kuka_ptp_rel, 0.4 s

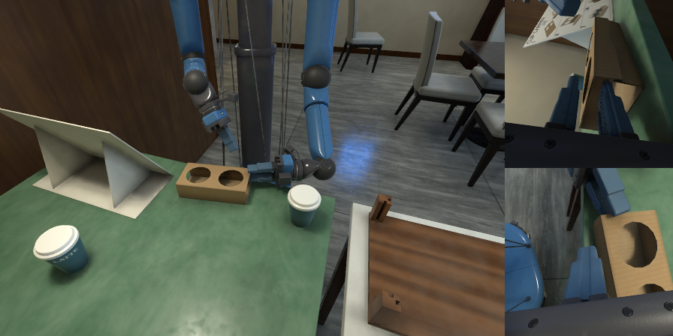R joints -16 -24 125 23 -71 106, 361 -52 101, 36 49 -79, 93 -13 35, 0. L joints 3 4 57 92 -86 -28, 435 12 57, 13 -99 -1, -1 0 -100, 26. Torso joints 738. Base. Camera 997 55 557, -76 -5 -65, -6 100 -2

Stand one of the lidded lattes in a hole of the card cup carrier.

R: PTP_REL {A1 0.04, A2 -0.49, A3 1.24, A4 -0.08, A5 -0.70, A6 0.26}
R: GRIP(0.3)
L: PTP_REL {A1 2.46, A2 -0.17, A3 0.19, A4 -1.18, A5 -2.16, A6 0.04}
